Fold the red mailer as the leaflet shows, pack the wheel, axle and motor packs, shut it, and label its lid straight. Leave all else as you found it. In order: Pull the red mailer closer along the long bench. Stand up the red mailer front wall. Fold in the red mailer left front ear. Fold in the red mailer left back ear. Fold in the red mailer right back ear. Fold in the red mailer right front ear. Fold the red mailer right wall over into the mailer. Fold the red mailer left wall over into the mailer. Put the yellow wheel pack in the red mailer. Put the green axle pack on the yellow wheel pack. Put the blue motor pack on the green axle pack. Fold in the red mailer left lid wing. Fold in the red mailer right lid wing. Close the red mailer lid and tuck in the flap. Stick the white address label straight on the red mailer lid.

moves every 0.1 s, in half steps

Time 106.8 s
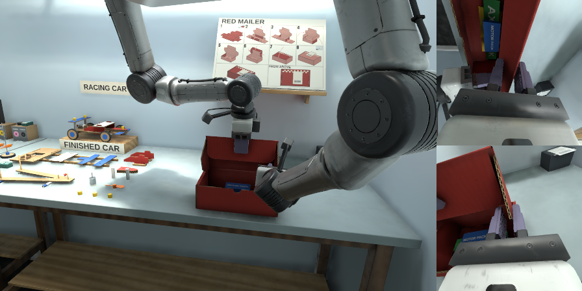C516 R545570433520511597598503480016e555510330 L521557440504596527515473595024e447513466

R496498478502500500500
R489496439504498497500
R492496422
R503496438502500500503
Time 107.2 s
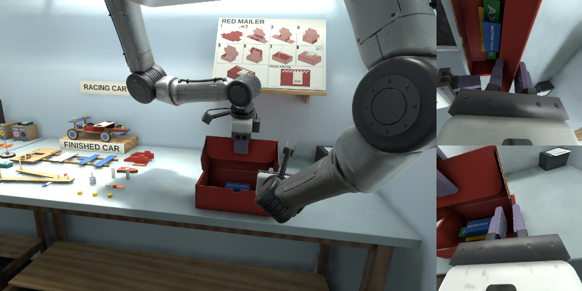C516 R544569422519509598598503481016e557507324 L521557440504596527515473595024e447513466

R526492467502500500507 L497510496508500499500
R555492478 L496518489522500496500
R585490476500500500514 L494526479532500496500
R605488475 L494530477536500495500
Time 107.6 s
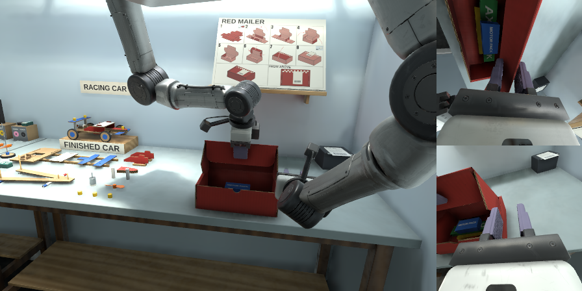C516 R557567416519509598598503481030e565502321 L520560437507590543514457589024e449514463

R588490482 L494530479535500493500
R544496494 L494532481533500494500
L492534481534500496503
L492536481536498495500e525506461
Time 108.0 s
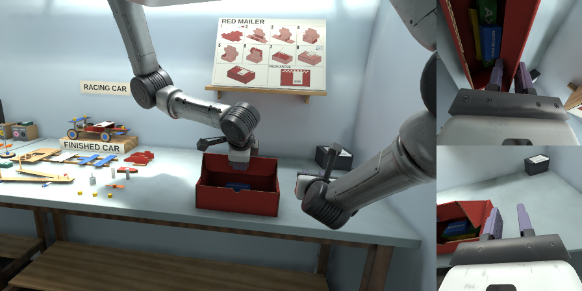C516 R566566415519509598598503481030e572499320 L520567433510576564512435575024e453516455

R500500498 L494538481533500494506
L494542481530500495500
L495534483514500497509
L496516489488500502500
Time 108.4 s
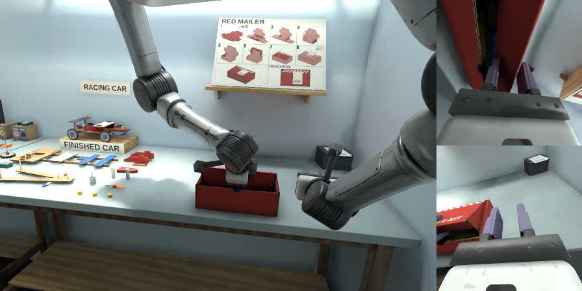C516 R566566414519509598598503481030e572499320 L519574429512564576510424564034e457517447

L497504494469500506500
L497500494462500505500
L499500494462500505504
L499500494462500505500
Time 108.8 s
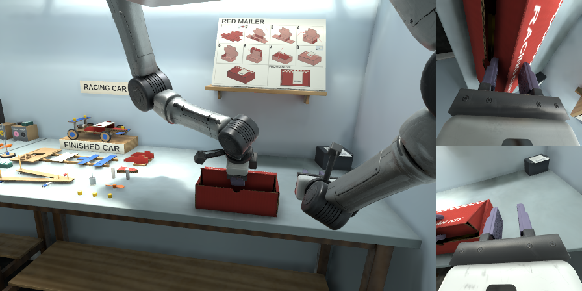C516 R566566414519509598598503481030e572499320 L519573428509583556513444582039e453517451

L499500494462500505508e484496523
L498502490465500507500
L498504488467500506512
L497508482466500504500
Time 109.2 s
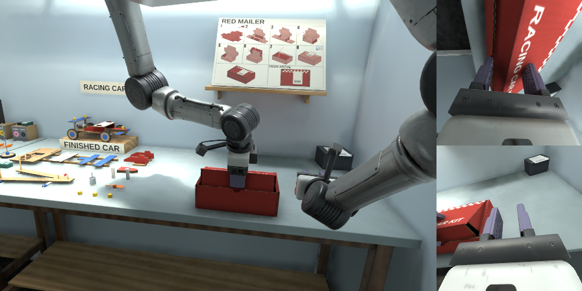C516 R566566414519509598598503481030e572498320 L518574425505594533514467593060e449517454

R500500500 L497512484466500504505
L498518488467500506500
L498526490470500505500
L499532494478500502500
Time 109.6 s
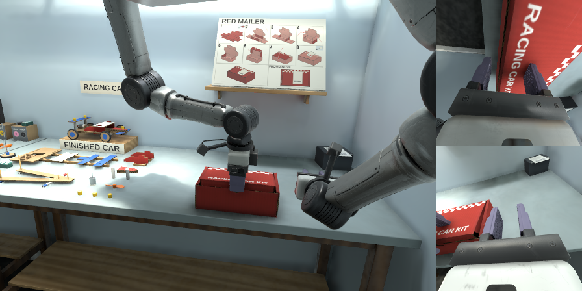C516 R566566414519509598598503481030e572498320 L518578423502599511515489598062e446517455

L497526496486500503500
L498514498
L498486511498500500468
L496450533
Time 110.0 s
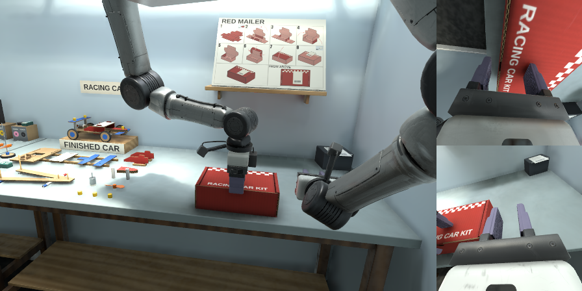C516 R566566414519509598598503481030e572498320 L518577424501600507515493599062e445517456

L494428554498500498460e481484552
L489428563497500496460e472480560
L479438565497500492460e458478559
L470448569494500487460
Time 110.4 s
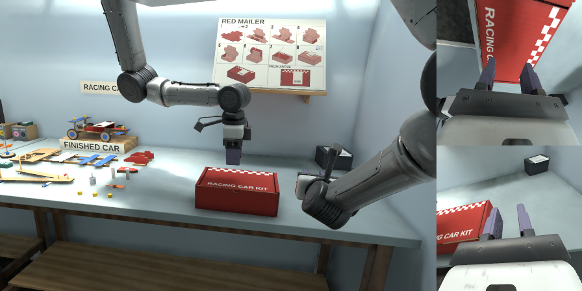C516 R566566414519509598598503481030e572498320 L514563437506600504515495599042e439513467

L463456574491500483460
L460460579489500482462
L467470561491500485500
L483486532
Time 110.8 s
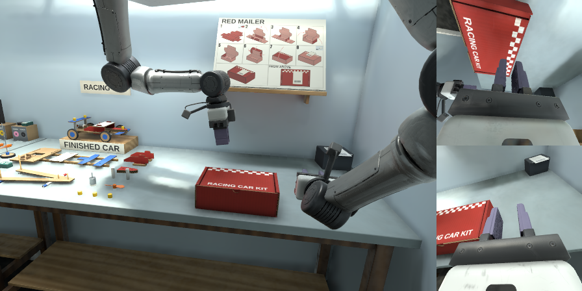C516 R566566415519509598598503481030e572498320 L507555452517599498515500599009e423506479

hold
hold
L500500500500500500500
hold
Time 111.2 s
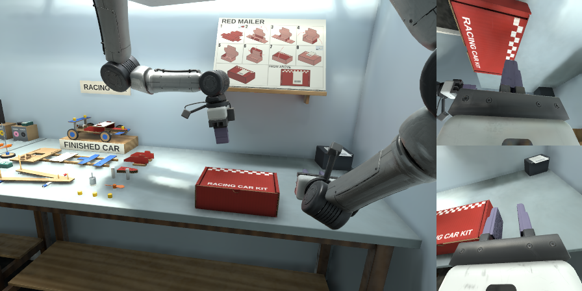C516 R566566414519509598598503481030e572498320 L507555452517598497515500599000e422506479

hold
hold
hold
R500498500e501504494 Le501506506
Re504508487 L500498500e501514508
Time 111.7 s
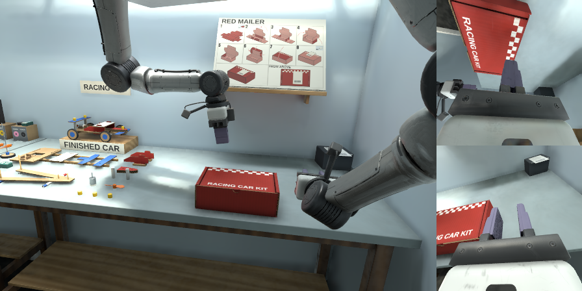C516 R566566414519509598598503481030e572499320 L507556452517598497515500599000e422506479

Re505512485 Le501522508
Re507514482 Le501526508
Re507518480 Le502530510
Re509520480 Le504534509
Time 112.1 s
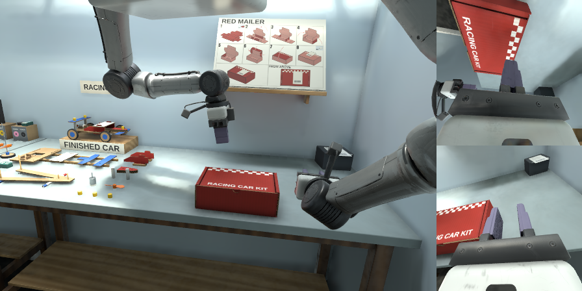C516 R566566414519509598598503481030e573502316 L507555452517598497515500599000e423512481

Re509520482 Le504534509
R500500500e507518482 L500500500e506532509
Re505518485 Le505528507
Re506514489 Le505524505
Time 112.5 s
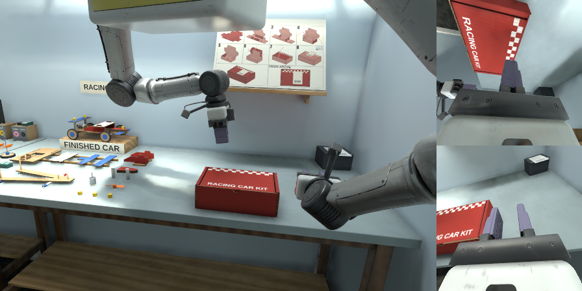C516 R566566414519509598598503481030e575506312 L507555452517598497515500599000e424519483

R500500500e505510493 Le505518505
R500502500e501508496 L500502500
Re500504498 L500502500
hold
hold
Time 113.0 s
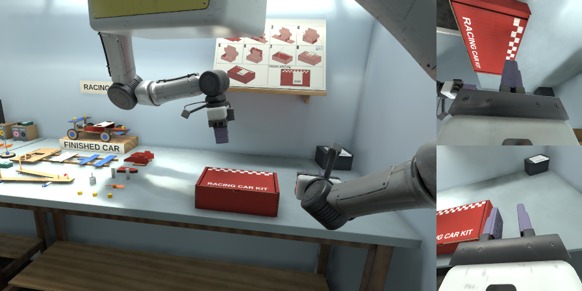C516 R566566414519509598598503481030e575507311 L507555452517598497515500599000e424521484

hold
R500500498
R499500496500502500500 L500500498500502500500 B500500502
R499500494 L502500498500504500500 B501499505
R496500491500504500500 L504500497500504500500 B501498509
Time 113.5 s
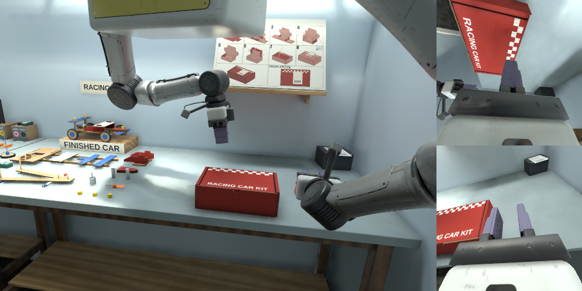C516 R566566414519509598598503481030e575507311 L507555451517598497516500599000e424521484

R498500488500506500500 L506500497500504500500 B501496512
R497502482500506500500 L503502493500506500500 B502496514
R496500480500506500500 L503502495500506500500 B502496516
R497500484500508500500 L506500499500508500500 B502495518
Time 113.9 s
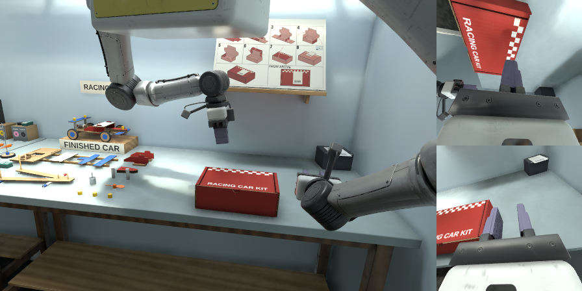C516 R566566414519509598598503480030e578507313 L507556452517598498515500599000e423521481

R494500477500508500500 L505500493500508500500 B502494520
R496500476500508500500 L507500495500508500500 B502494521
R496500476500508500500 L507500495500508500500 B502494523
R492500477500510500500 L506500497500510500500 B502494523
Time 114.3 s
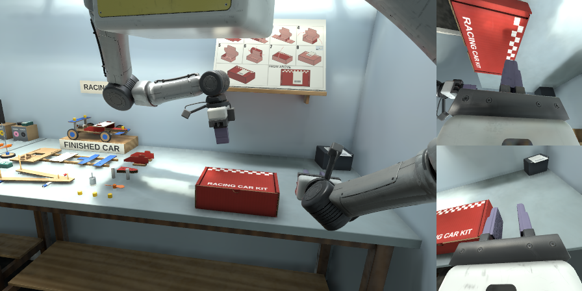C516 R566566414519509598598503481030e582506315 L507556451517598497515500599000e422521477

R492500477500510500500 L507500495500510500500 B502494523
R494500477500510500500 L507500495500510500500 B502494523
R496500478500508500500 L507500495500508500500 B501494523
R494500479500508500500 L506500497500508500500 B501494522
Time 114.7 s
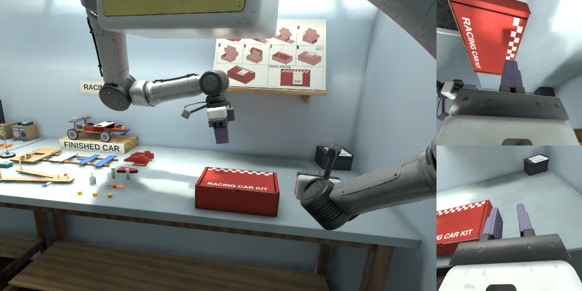C516 R566566414519509598598503481030e586505318 L507555452517598498515500599000e421521473

R494500479500508500500 L505500495500508500500 B501494520
R495500483500508500500 L506500499500508500500 B501494518
R497500484500506500500 L506500497500506500500 B501495516
R497500486500506500500 L504500497500506500500 B501496514
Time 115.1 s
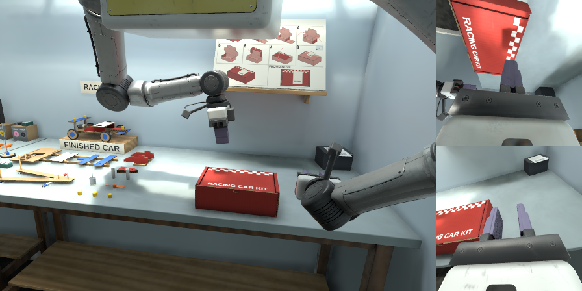C516 R566566414519509598598503481030e589504321 L507556451517598497515500599000e420521470

R498500490 L502500500 B501497511
R497500492500504500500 L502500500500504500500 B500498508
R499500496 B500499506
hold
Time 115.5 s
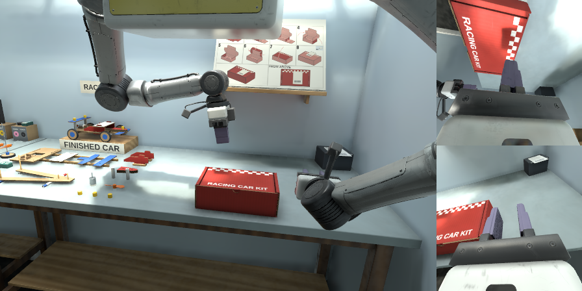C516 R566566414519509598598503480030e591504322 L507555451517598497516500599000e420520468

hold
R500500500
hold
hold
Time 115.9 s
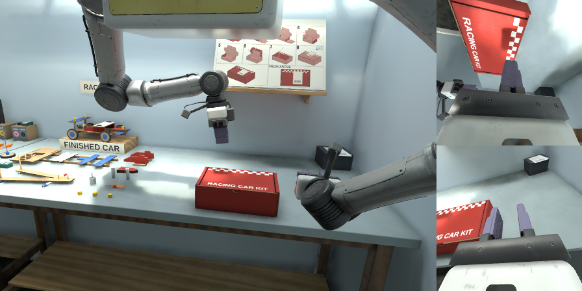C516 R566566414519509598598503481030e591504322 L507555452517598497516500599000e420520468

hold
R519502537493502471500
R536504575486504444500
R544502596483504432500
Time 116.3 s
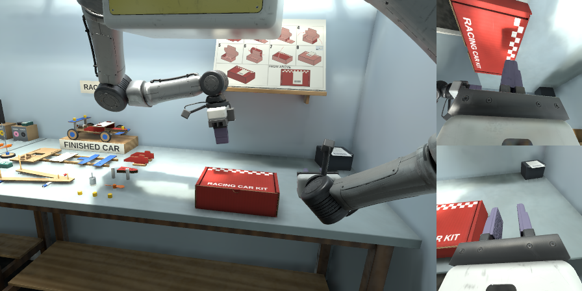C516 R570567422522510597596482480030e588507324 L507556451517598497515500599000e420520468

R543502592481504430500
R545504587481504430500
R545504587481504430500
R545504591481504432500
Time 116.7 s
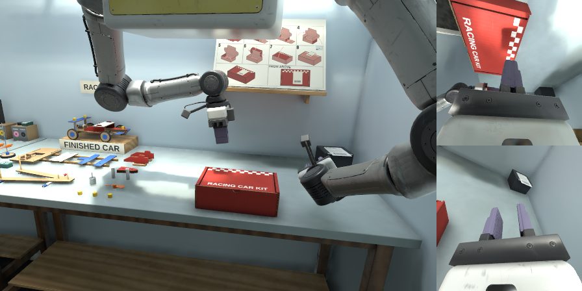C516 R579567441530509595574434483030e579518331 L507555452517598497515500599000e420520468

R548504593481504432500
R554506594484502434500
R562508596484502438500
R573510596486504448500
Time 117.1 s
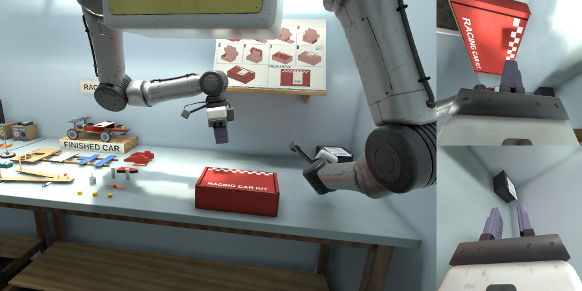C516 R591569462536504593534406491030e575528347 L507555452517598497515500599000e420520468

R580512593488504459500
R585514588490502469500
R589514583493500475500
R590516581494502481500
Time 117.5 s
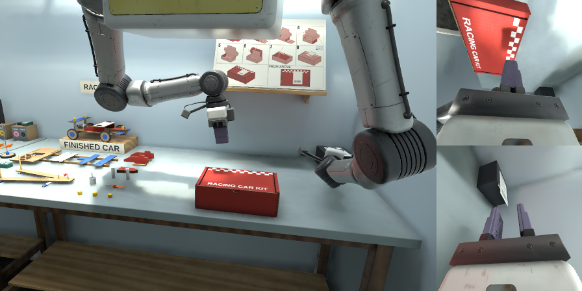C516 R609572481538501593508400497030e582532367 L507555452517598497515500599000e420520468

R583516576495502483500
R551510547496500489500
R519504517497500496500
hold
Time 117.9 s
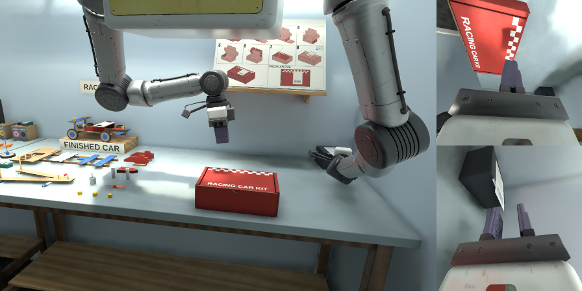C516 R621573492538500592499400500030e589531381 L507555452517598498516500599000e420520468

hold
hold
R500498500
R503506508500500500497
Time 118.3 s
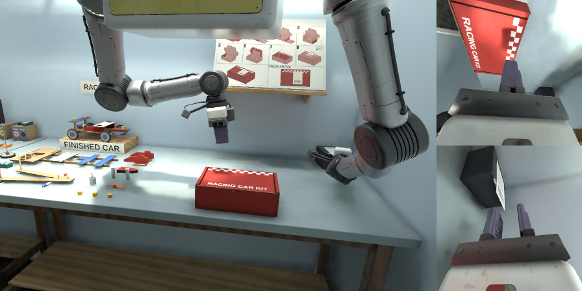C516 R620574492539500592500400500030e589531381 L507555452517598497515500599000e420520468

R509518527
R514520544500502500500
R517516550
R519514545500500500471
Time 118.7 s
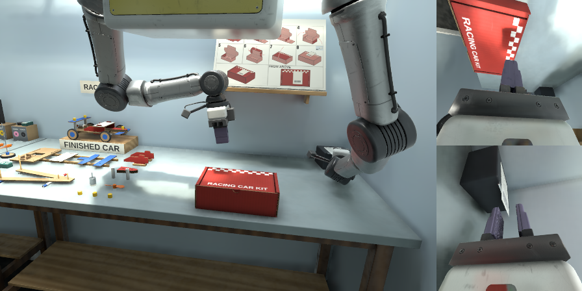C516 R623577499539500592500400500027e589530392 L507555452517598497515500599000e420520468

R521508547500500500500
R517502539
R508500521
hold
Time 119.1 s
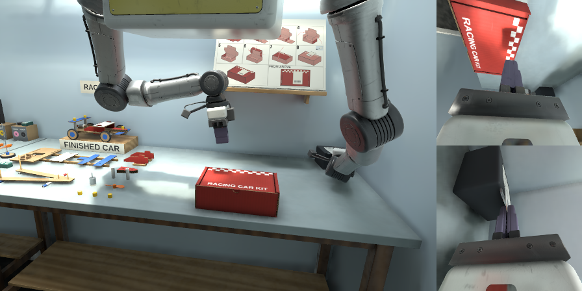C516 R626579506539500592500400500000e590528402 L507555452517598497516500599000e420520468

hold
hold
hold
R499494496
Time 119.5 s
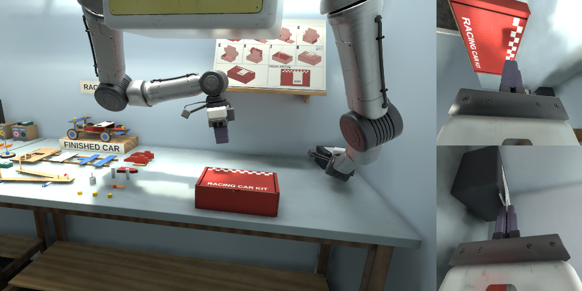C516 R626578507539500592500400500000e590528402 L507555452517598497515500599000e420520468

R499480496
R499468492
R495468487
R493470483
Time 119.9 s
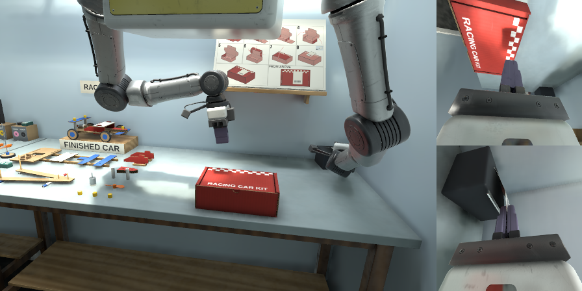C516 R626573505539500592500400500000e590529396 L507555452517598497516500599000e420520468

R493468485
R485474464
R472486428
R461496397
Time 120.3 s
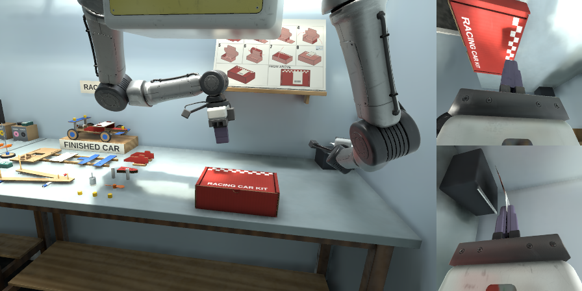C516 R622567497539500592500400500000e588531383 L507555452517598497515500599000e420520468

R457498388e481498386
R458498392e484490391
R460498393e483482397
R458498392e482476400
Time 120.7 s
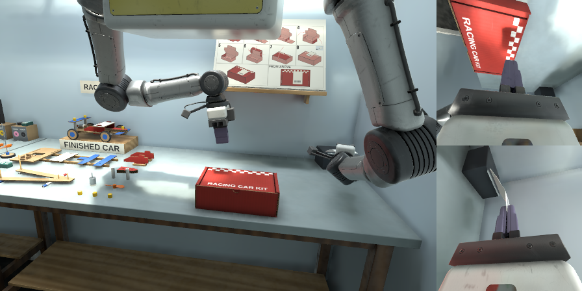C516 R613567474539500592500400500000e583530359 L507555452517598497515500599000e420520468

R456498392e482472404
R451498399500500500500e480470412
R442498407500502500500
R432498419
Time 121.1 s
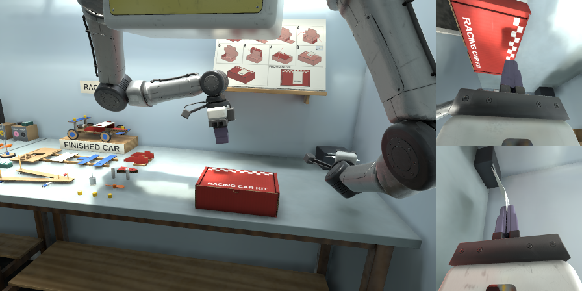C516 R603566452540501592500400501000e578524340 L507555452517598497516500599000e420520468

R420500429500502500500
R411500439498504500500
R401500449498506500500
R396500454498506500500
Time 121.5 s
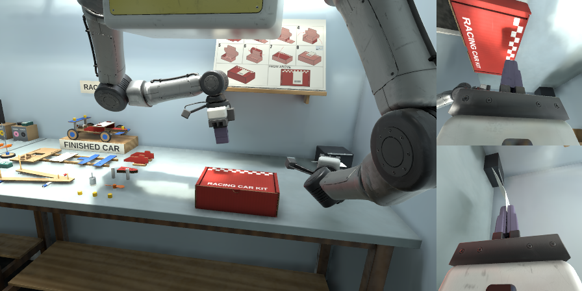C516 R584566438543502590500400502000e565520329 L507555452517598497516500599000e420520468

R393500459498506500500
R395500458498504500500
R395500460498504500500
R394500465498506500500
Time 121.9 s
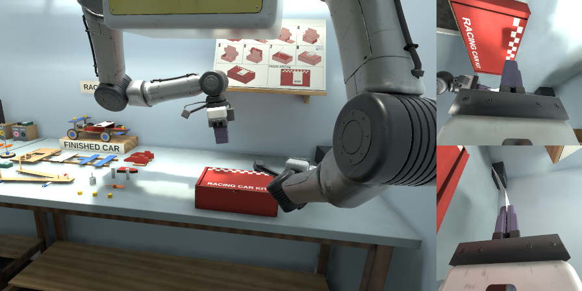C516 R561566429546504589501400504000e549516322 L507555452517598497515500599000e420520468

R391502471498506500500
R391506481
R393508493498502500500
R394508507
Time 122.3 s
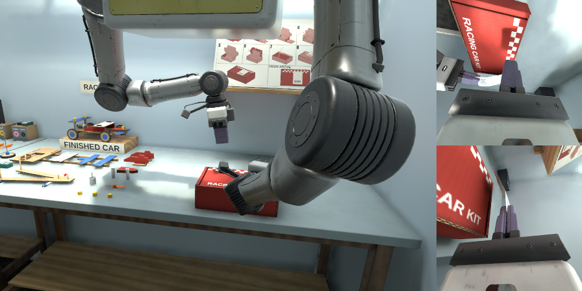C516 R538567425549505587501400505000e534515323 L507555452517598497515500599000e420520468

R390510520
R415508522
R458504514
hold
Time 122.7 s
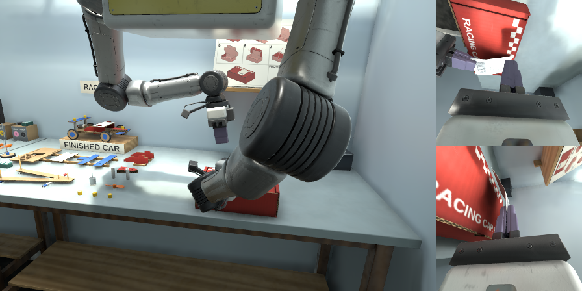C516 R521569428549505587501400505000e524516328 L507555452517598497515500599000e420520468

hold
hold
hold
R499510496 L530516495501500508500
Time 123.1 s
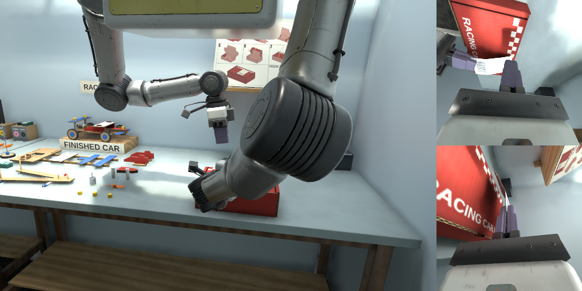C516 R521569428549505587501400505000e524516328 L507555452517598497515500599000e420520468

R497520492500498498500 L559534487503500514500
R501522492 L572540485503500516500
R501522494 L567540486503500516500
R498524498 L553542490503500516500
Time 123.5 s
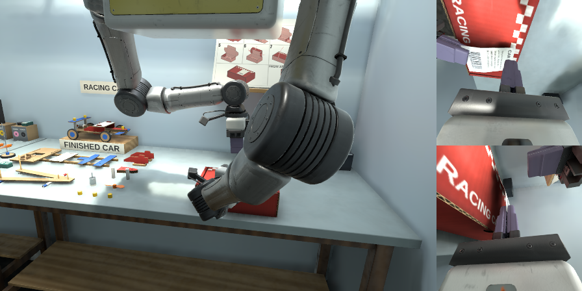C516 R521573427548505587500400505000e525518330 L520564449506600499515500599000e438524466

R500522498 L543546492502500512500
R500514498 L525554493501500506500
L511560494500500502500
L502548498
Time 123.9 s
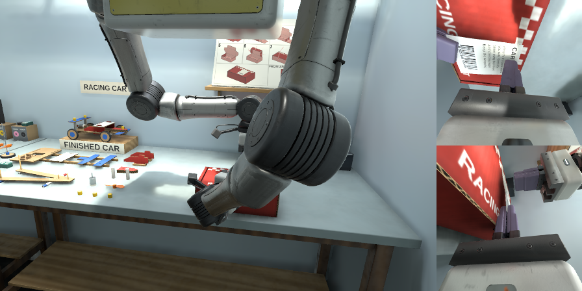C516 R521576426548505587500400505000e526519332 L526575448500600500515500599000e446526462

L500530498
L500520500
L498518498
L498516500
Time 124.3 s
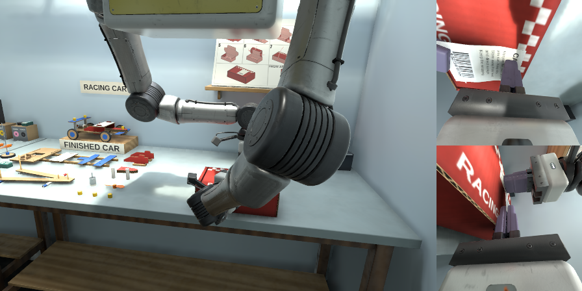C516 R521576427548505587501400505000e525519332 L527579447500600500516500599000e446527461

hold
hold
R500500500500498500514
hold
hold
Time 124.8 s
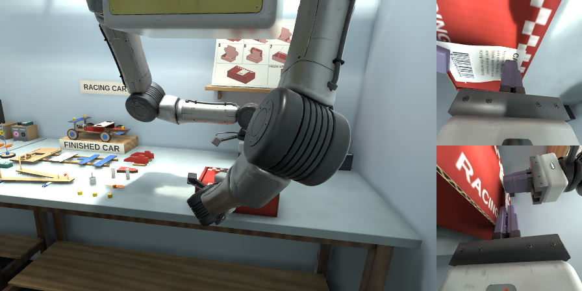C516 R521576427548505588501400505005e526519332 L527579447500600500515499599000e446527461

hold
R500508498
hold
hold
R499506494
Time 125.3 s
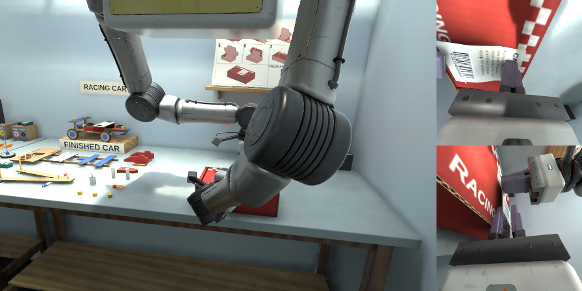C516 R521575427548505588501400505012e525519331 L527579447500600500515499599000e446527461

R498502488500500500506
R495502464
R496498436500500500510 L498512498
R508494421 L499498494
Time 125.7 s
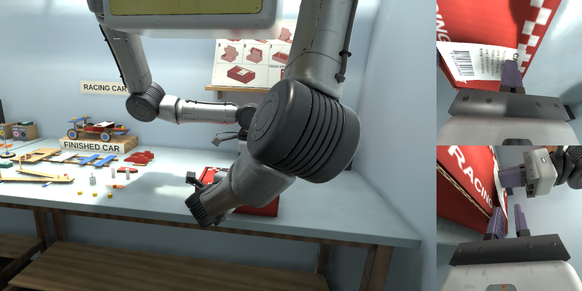C516 R520574420548504587501400504023e526517328 L527579448500600500515500599000e446527461

R521494417496498501509 L497486486
R532478431 L495482462
R539472438500500500510 L490492447
R543472437 L492518455
